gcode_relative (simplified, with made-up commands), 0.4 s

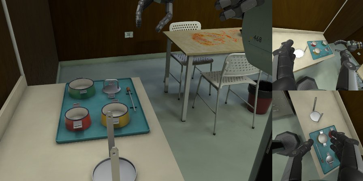R 432 -204 381, 42 41 -81, 89 -38 26, 48, tips 0 -21 149, 23 45 149, 0 45 149, -23 45 149. L 412 131 531, 66 -62 -42, -50 -79 37, 126, tips 0 76 145, 23 -74 147, 0 -74 147, -23 -74 147. Base. Camera 700 544 565, -24 -84 -48, -96 27 0

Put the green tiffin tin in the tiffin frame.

T1 G91 G1 X-0.9 Y-0.4 Z0.4 A0.0 B0.0 C0.0 S33.7
T1 M100 (thumb) 0.0 2.7 -2.4
T1 M100 (index) 0.0 -4.2 -1.9
T1 M100 (middle) 0.0 -4.2 -1.9
T1 M100 (ring) 0.0 -4.2 -1.9
